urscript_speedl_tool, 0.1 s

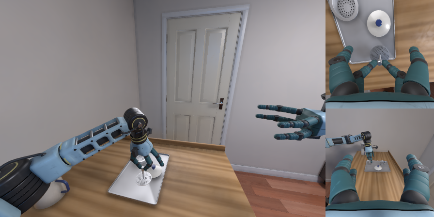R 340 140 337, -94 7 32, 32 -11 94, 112, tips 19 -66 131, 19 66 131, -19 66 131, -19 -66 131. L -77 365 400, 7 98 18, 93 0 -36, 112, tips 19 71 129, 19 -65 131, -19 -13 132, -19 12 132. Base. Head 2 17. Camera 502, 0 29 96, 100 0 0

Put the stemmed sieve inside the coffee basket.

speedl(in_tool([0.000, 0.000, 0.000, 0.00, 0.00, 0.00]), a=5) # right
rq_move(0) # right
set_thumb([0.000, 0.000, 0.000]) # right
set_index([0.000, 0.000, 0.000]) # right
set_middle([0.000, 0.000, 0.000]) # right
set_ring([0.000, 0.000, 0.000]) # right
speedl(in_tool([0.000, 0.000, 0.000, 0.00, 0.00, 0.00]), a=5) # left
rq_move(0) # left
set_thumb([0.000, 0.000, 0.000]) # left
set_index([0.000, 0.000, 0.000]) # left
set_middle([0.000, 0.000, 0.000]) # left
set_ring([0.000, 0.000, 0.000]) # left
set_base([0.000, 0.000, 0.00])
set_head([0.00, 0.00])
